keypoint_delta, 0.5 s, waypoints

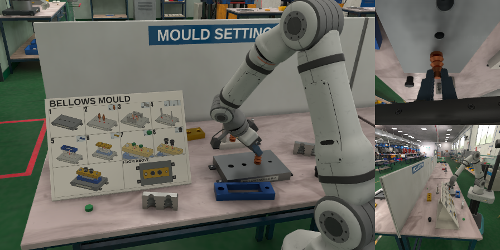R 241 542 951, 58 78 25, -40 0 92, 11. Base. Camera 622, 1 43 90, 100 -2 0

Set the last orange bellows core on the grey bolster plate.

R500500500506499486494500514 B500500500
